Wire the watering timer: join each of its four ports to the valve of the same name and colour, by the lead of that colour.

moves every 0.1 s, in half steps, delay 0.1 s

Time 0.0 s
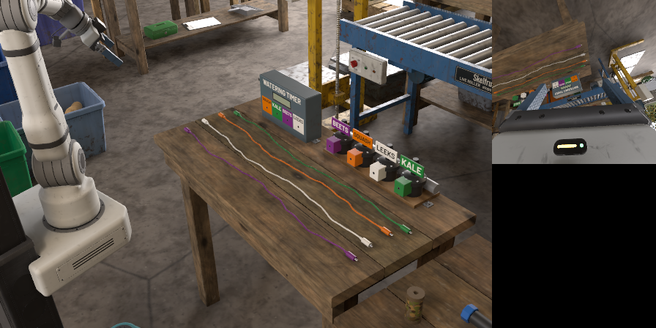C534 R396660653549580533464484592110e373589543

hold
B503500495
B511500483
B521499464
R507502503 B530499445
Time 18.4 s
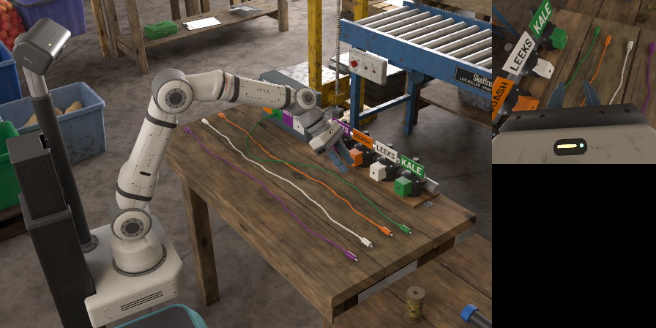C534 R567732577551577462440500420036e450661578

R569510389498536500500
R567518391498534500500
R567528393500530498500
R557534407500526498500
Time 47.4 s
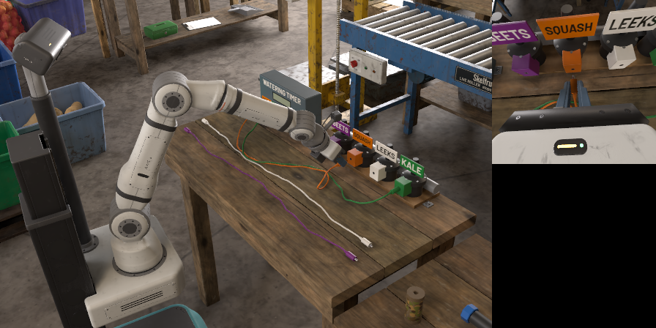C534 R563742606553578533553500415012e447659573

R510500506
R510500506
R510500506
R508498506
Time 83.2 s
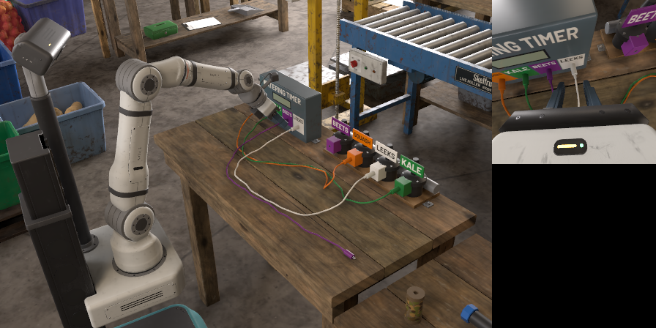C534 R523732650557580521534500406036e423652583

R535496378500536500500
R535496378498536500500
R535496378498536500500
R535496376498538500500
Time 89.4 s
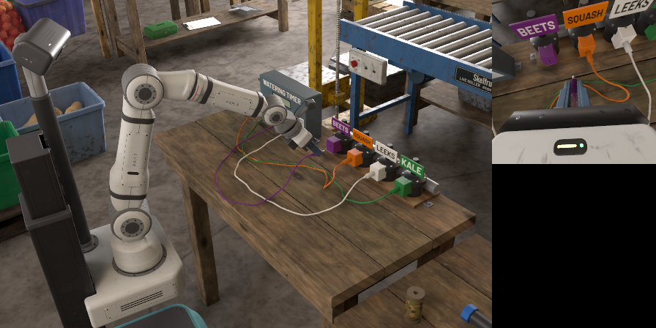C534 R545736617555579528545500411012e431653575

R513538556502480500500
R518526530
R516512516500498500500
R508502506
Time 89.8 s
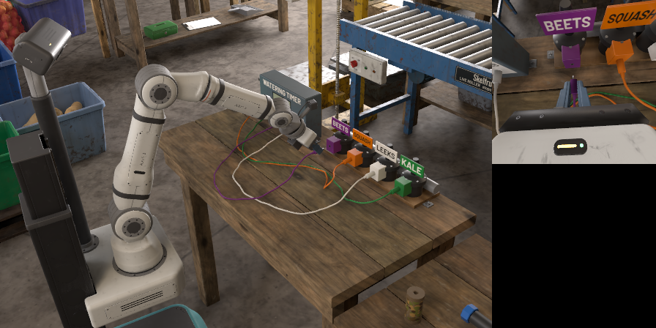C534 R548742626552579533553500415012e437655578

hold
hold
R500500500
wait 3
R504498502
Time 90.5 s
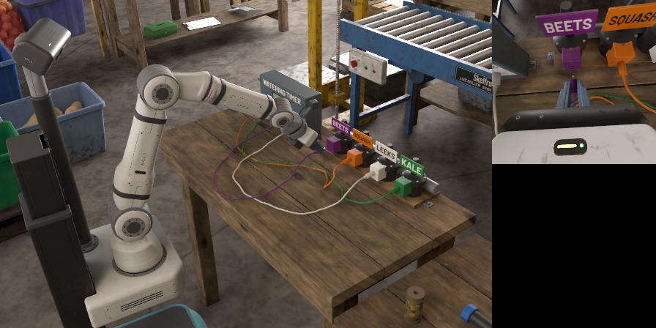C534 R548742626552579533553500415012e438655578

R508500504
R510500506
R508500506
R508500506
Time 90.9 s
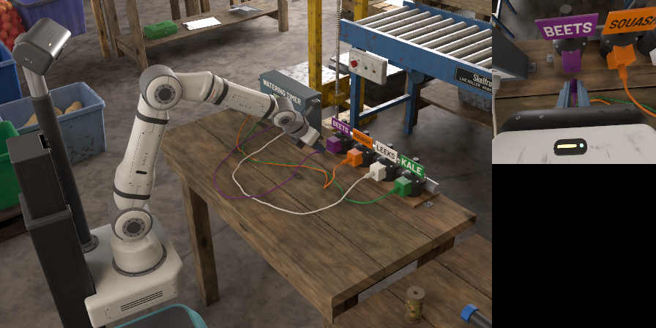C534 R550742627552579533553500415012e440656579

R510500506
R510500506
R508500506
R508498506
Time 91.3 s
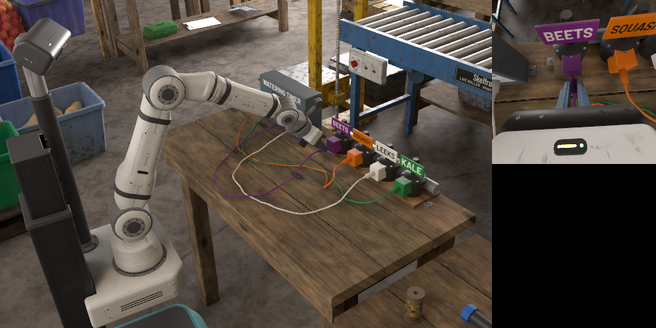C534 R552742629552579533553500415012e442657580

R510498506
R510498506
R510500506
R512500508
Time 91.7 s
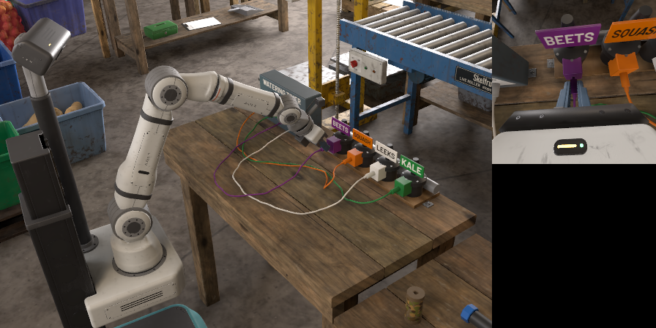C534 R553742629552579532553500415012e443658581

R516500510
R516500510
R514500510
R516500510
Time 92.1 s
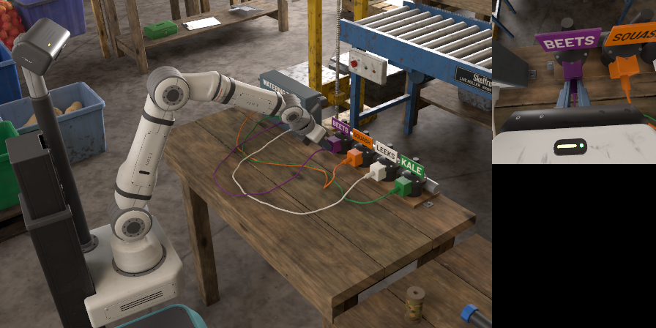C534 R554742630551580532553500415012e444658581

R518500512
R502502502500500500500
R504500502502500498500
hold
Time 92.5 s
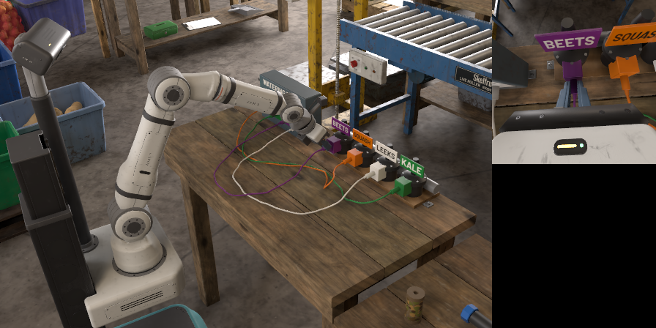C534 R554742630551580532553500415012e444658581

hold
hold
hold
R500500500502500496500
R498500498
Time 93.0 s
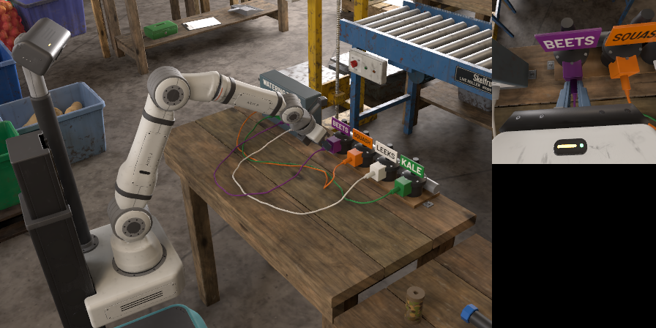C534 R554742630552579533553500415012e444658581

hold
hold
hold
R498500498500500500524
hold
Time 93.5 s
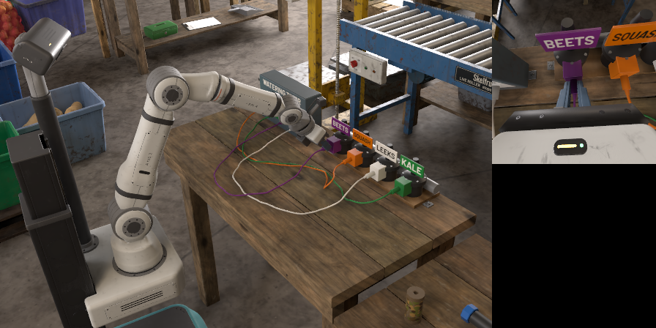C534 R554742630552578533553500415013e443658581

hold
hold
hold
hold
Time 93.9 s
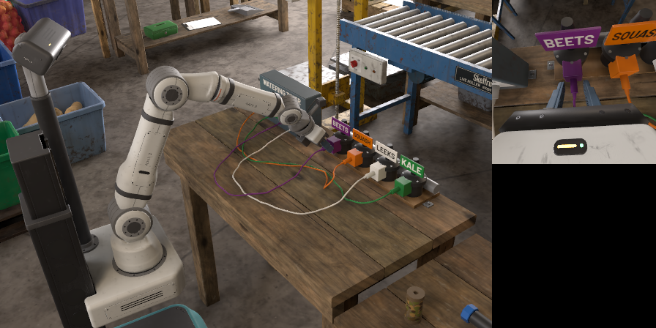C534 R554742630552578533553500415036e443658581

R494490498
R486474492
R474456482
R460442474498500502500
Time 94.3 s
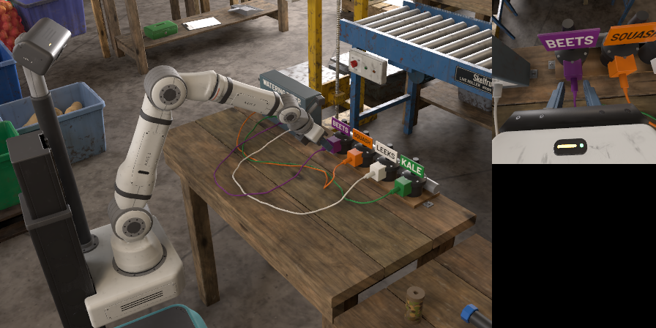C534 R552738629552578533553500415036e439656579

R448436469
R444438465498500502500
R440444463
R438450461498500502500
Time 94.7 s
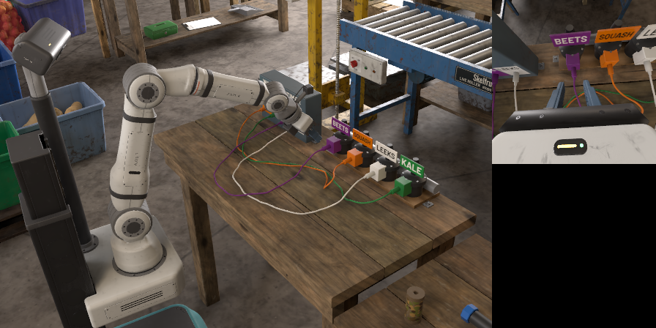C534 R541725622552579532553500415036e424651573

R440456463
R452466468500500502500
R464476478500500502500
R476484484
